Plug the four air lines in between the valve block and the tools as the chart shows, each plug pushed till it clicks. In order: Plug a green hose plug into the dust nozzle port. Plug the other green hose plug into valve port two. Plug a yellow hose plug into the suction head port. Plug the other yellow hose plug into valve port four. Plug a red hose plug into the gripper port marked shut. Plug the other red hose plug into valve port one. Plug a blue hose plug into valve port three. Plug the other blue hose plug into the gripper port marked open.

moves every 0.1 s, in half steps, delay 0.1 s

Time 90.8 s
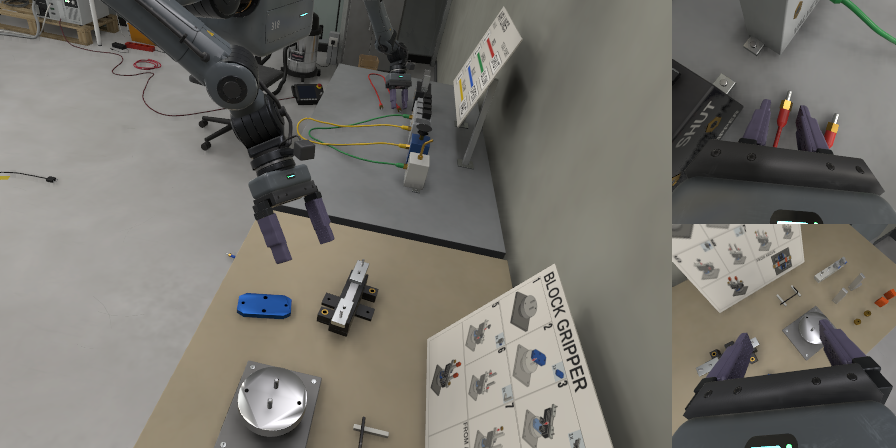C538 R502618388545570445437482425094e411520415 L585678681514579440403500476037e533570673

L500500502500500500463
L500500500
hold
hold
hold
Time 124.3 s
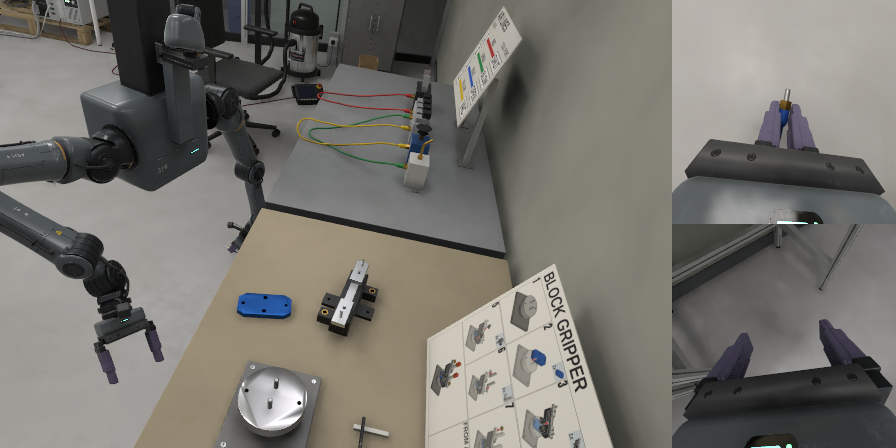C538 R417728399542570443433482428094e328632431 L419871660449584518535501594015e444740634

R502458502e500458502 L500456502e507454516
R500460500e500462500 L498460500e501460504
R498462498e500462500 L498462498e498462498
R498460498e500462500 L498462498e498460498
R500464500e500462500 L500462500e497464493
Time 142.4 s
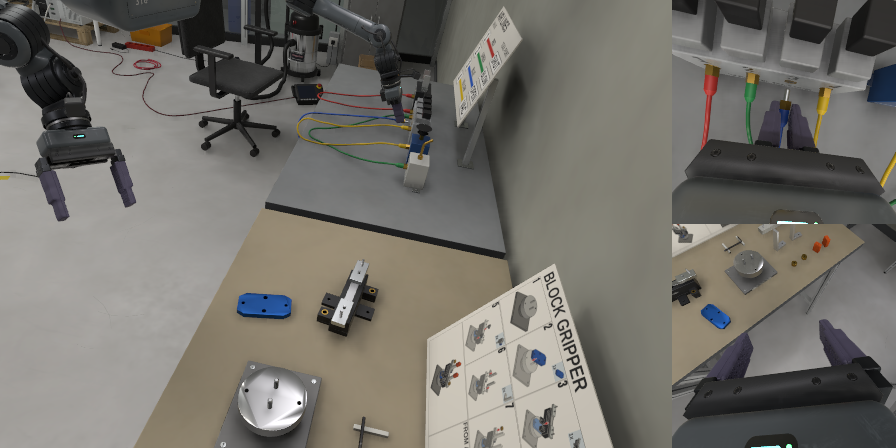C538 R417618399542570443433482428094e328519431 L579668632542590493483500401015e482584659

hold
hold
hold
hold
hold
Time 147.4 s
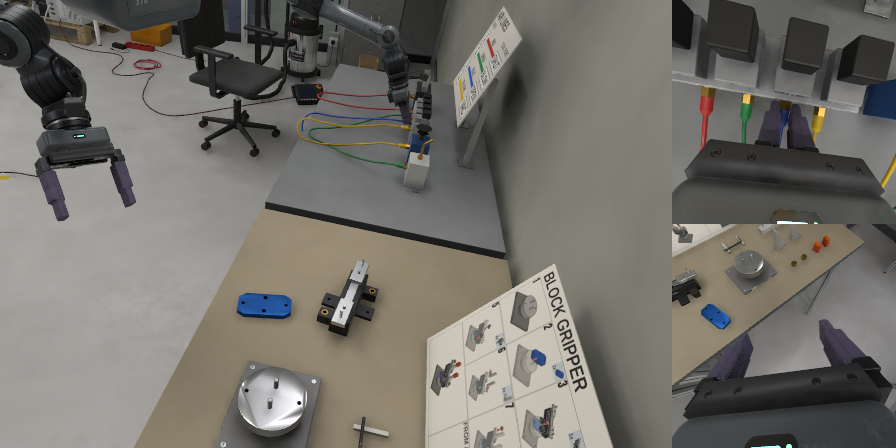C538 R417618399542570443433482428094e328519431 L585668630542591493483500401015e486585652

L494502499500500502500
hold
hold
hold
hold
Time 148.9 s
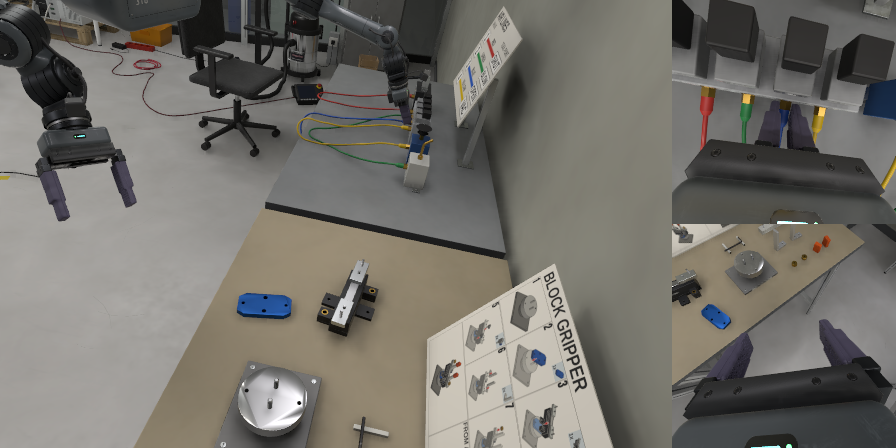C538 R417618399542570443433482428094e328519431 L585668630542590493483500401015e486585653

hold
hold
hold
hold
hold
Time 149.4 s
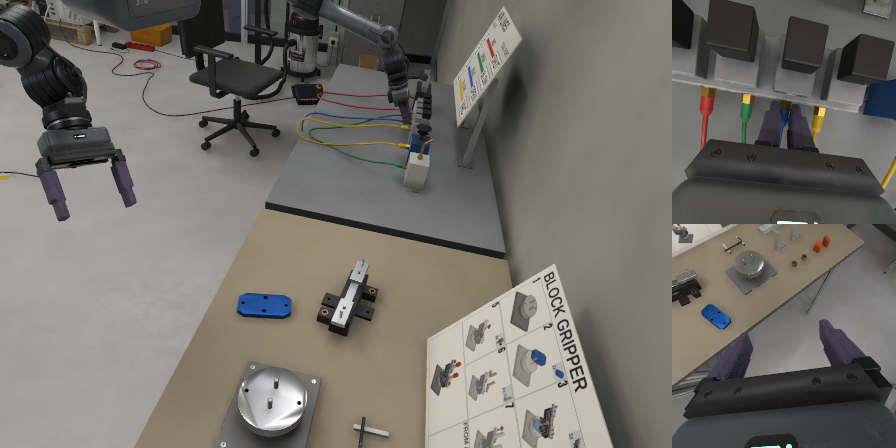C538 R417618399542570443433482428094e328519431 L585668630542590493483500401015e486585653

hold
hold
hold
hold
hold
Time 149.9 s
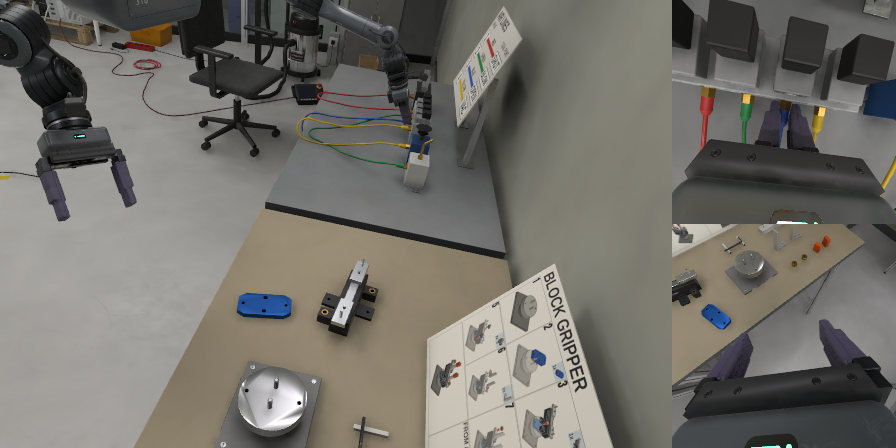C538 R417618399542570443433482428094e328519431 L585668630542590493483500401015e486585653

hold
hold
hold
hold
hold
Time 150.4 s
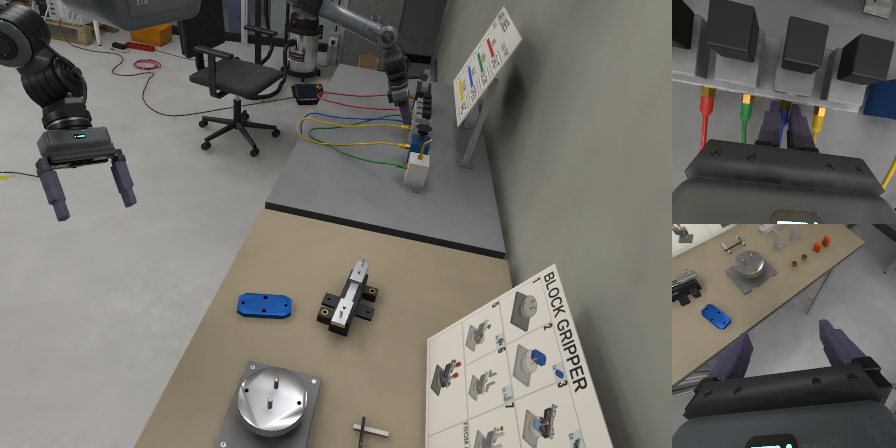C538 R417618399542570443433482428094e328519431 L585668630542590493483500401015e486585653

hold
hold
hold
hold
hold
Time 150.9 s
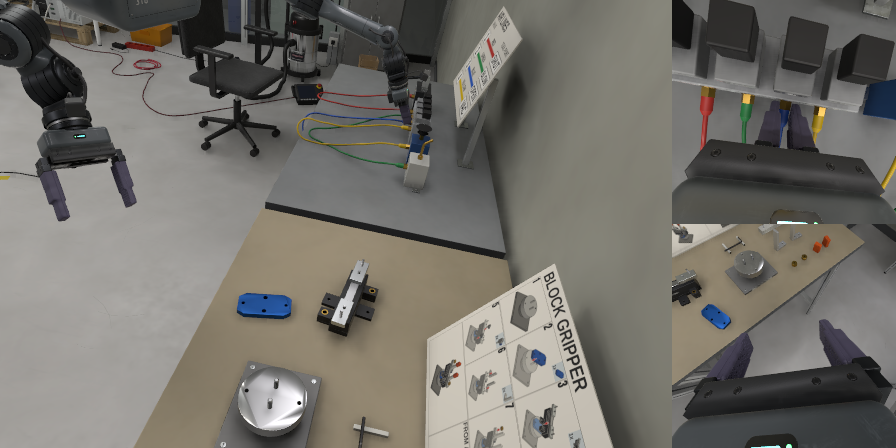C538 R417618399542570443433482428094e328519431 L585668630542590493483500401015e486585653

hold
hold
hold
hold
hold
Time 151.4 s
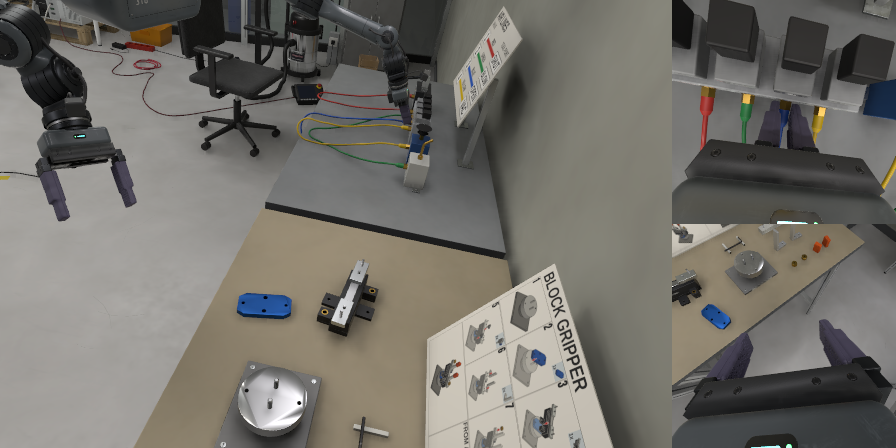C538 R417618399542570443433482428094e328519431 L585668630542590493483500401015e486585653

hold
hold
hold
hold
hold
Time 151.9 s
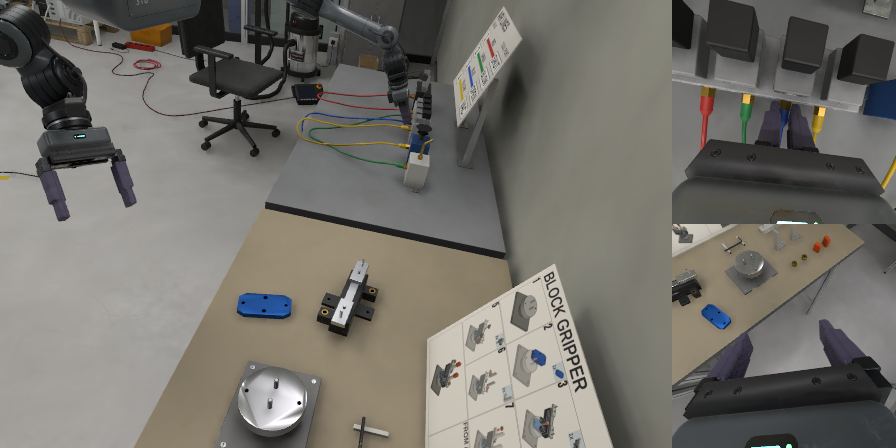C538 R417618399542570443433482428094e328519431 L585668630542590493483500401015e486585653

hold
hold
hold
hold
hold
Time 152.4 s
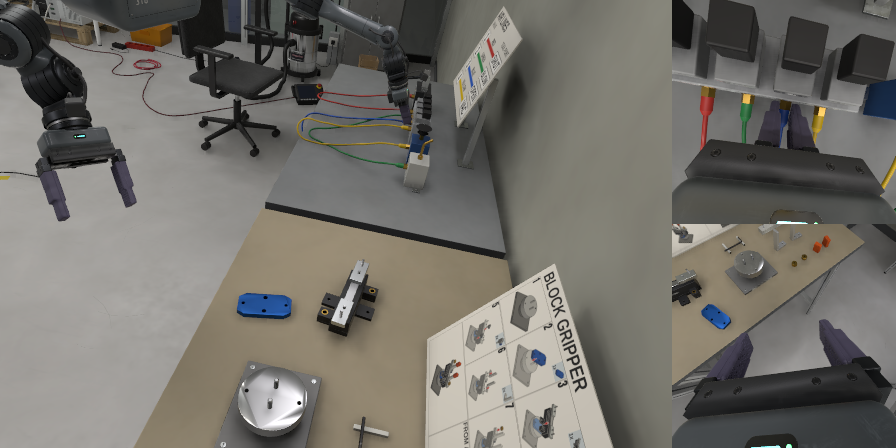C538 R417618399542570443433482428094e328519431 L585668630542590493483500401015e486585653

hold
hold
hold
hold
hold
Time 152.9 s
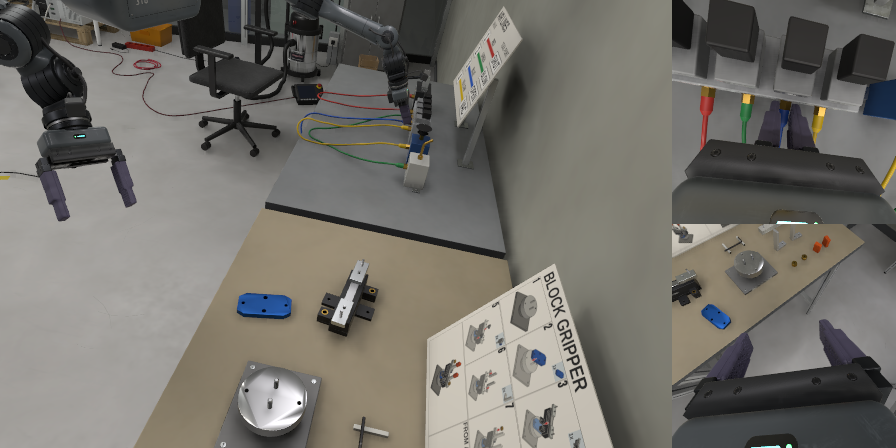C538 R417618399542570443433482428094e328519431 L585668630542590493483500401015e486585653

hold
hold
hold
hold
hold
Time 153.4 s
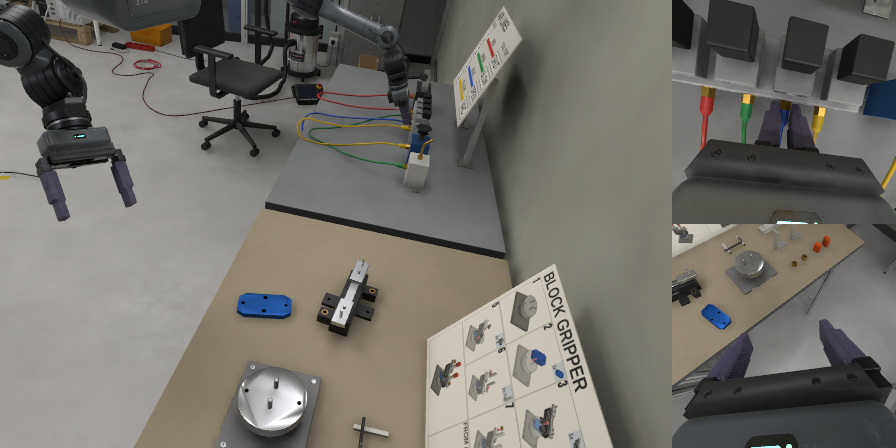C538 R417618399542570443433482428094e328519431 L585668630542590493483500401015e486585653

hold
hold
hold
hold
hold
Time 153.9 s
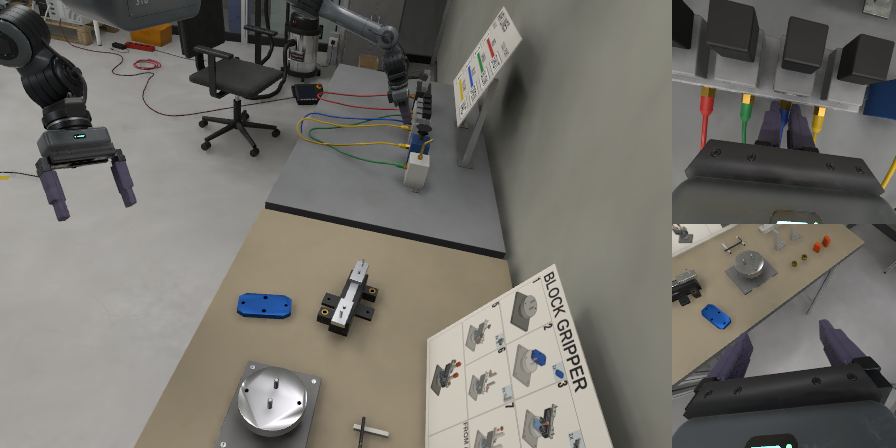C538 R417618399542570443433482428094e328519431 L585668630542590493483500401015e486585653

hold
hold
hold
hold
hold
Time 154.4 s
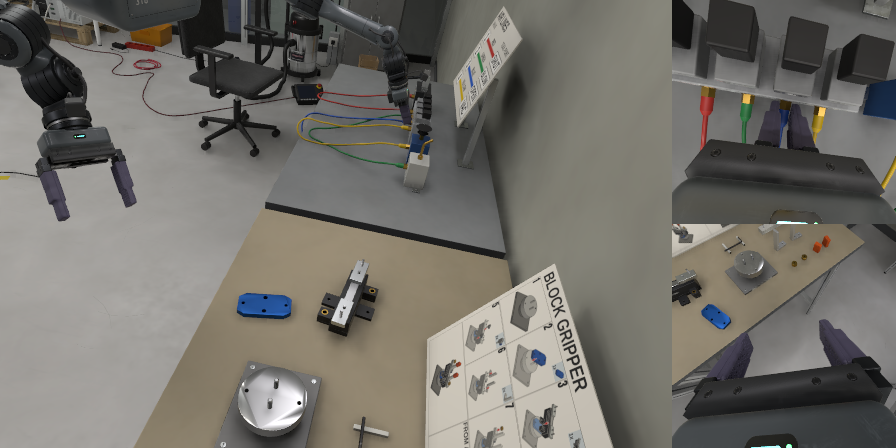C538 R417618399542570443433482428094e328519431 L585668630542590493483500401015e486585653

hold
hold
hold
hold
hold
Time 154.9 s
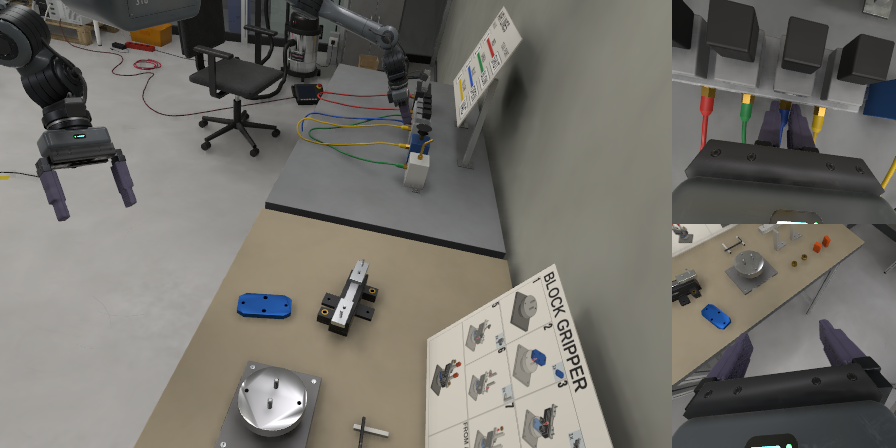C538 R417618399542570443433482428094e328519431 L585668630542590493483500401015e486585653

hold
hold
hold
hold
hold
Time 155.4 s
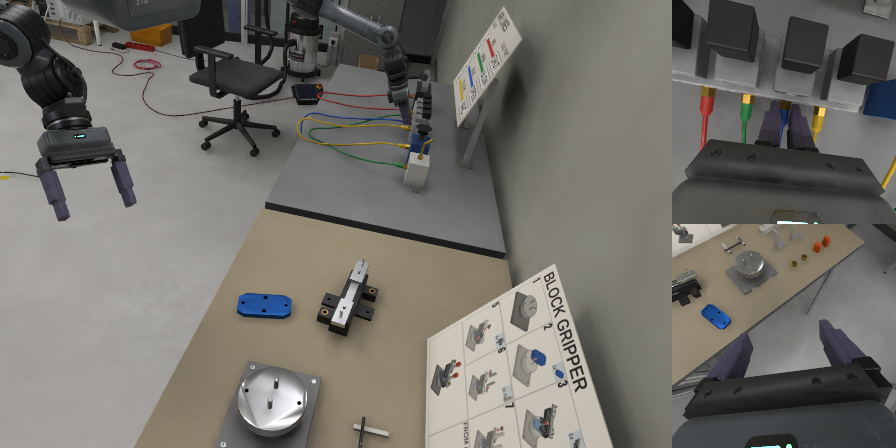C538 R417618399542570443433482428094e328519431 L585668630542590493483500401015e486585653

hold
hold
hold
hold
hold
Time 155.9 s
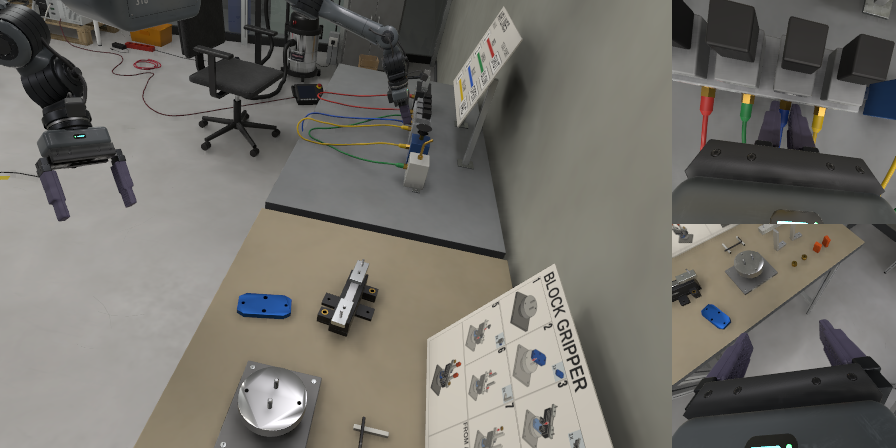C538 R417618399542570443433482428094e328519431 L585668630542590493483500401015e486585653

hold
hold
hold
hold
hold
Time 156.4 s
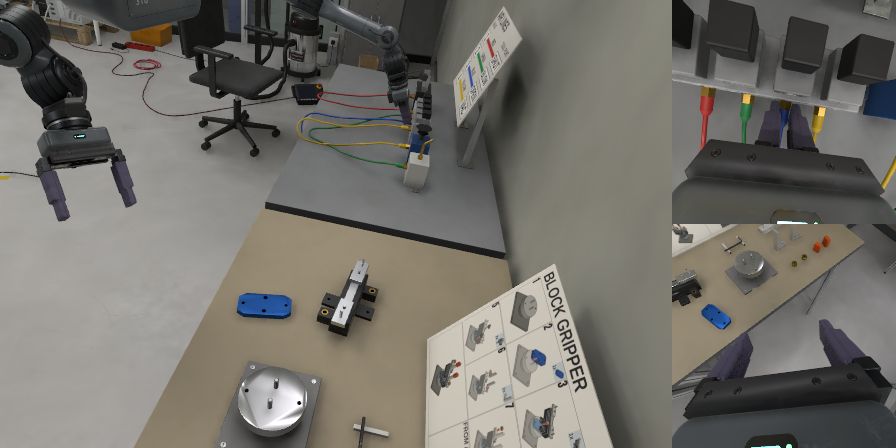C538 R417618399542570443433482428094e328519431 L585668630542590493483500401015e486585653

hold
hold
hold
hold
hold
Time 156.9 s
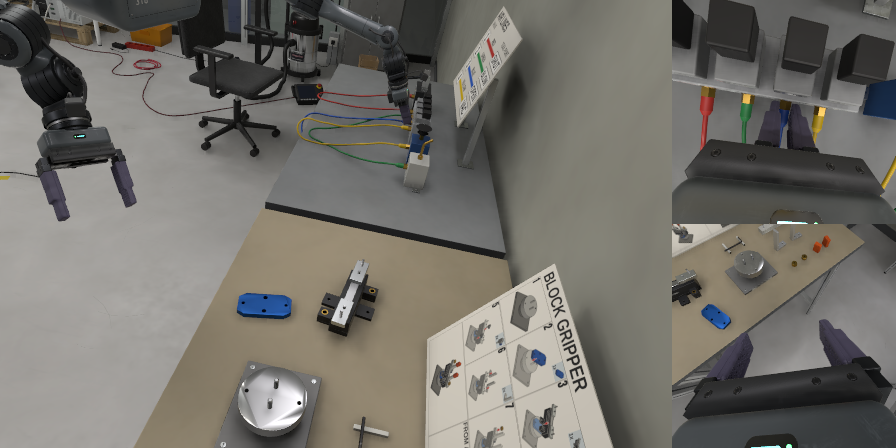C538 R417618399542570443433482428094e328519431 L585668630542590493483500401015e486585653

hold
hold
hold
hold
hold
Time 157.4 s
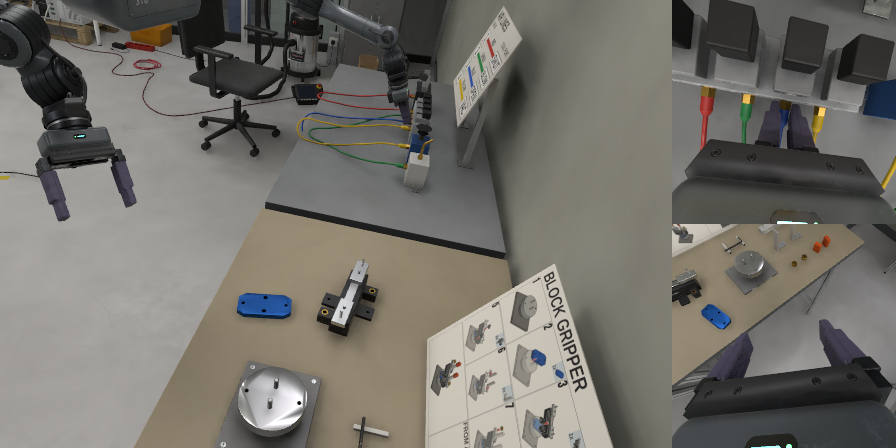C538 R417618399542570443433482428094e328519431 L585668630542590493483500401015e486585653

hold
L496502501500500502517
L498500500
hold
L498498500
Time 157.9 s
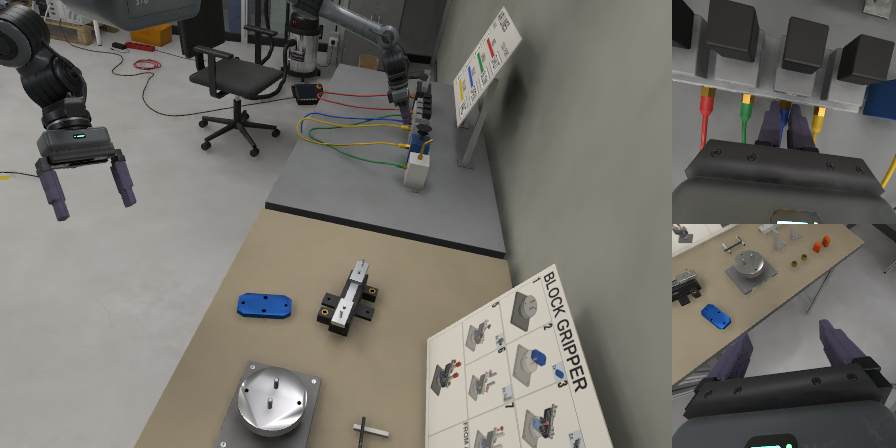C538 R417618399542570443433482428094e328519431 L585668630542590493483500401015e486585652

L498496500
L498496502
L498496502
L496492501
L487472502
